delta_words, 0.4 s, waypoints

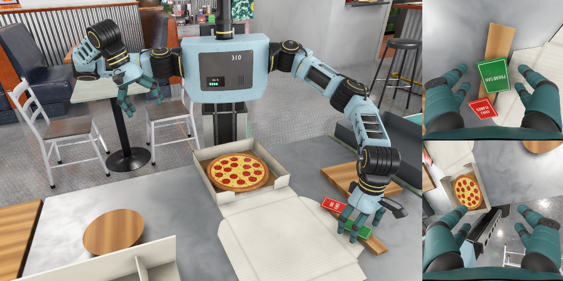R -218 311 781, 34 94 1, -94 34 -3, 82, tips 18 -49 131, 19 49 131, -19 49 131, -19 -49 131. L 379 599 537, 0 100 1, -85 0 -52, 84, tips 19 50 131, 19 -50 131, -19 -50 131, -19 50 131. Base. Camera 622, -2 50 87, 100 5 0

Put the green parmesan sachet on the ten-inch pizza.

R right 0 close 1t500499500i500500499m500500500r500500500 L down 2 tipaway 0 close 13t500492500i500509500m500508500r500492500 B500501500
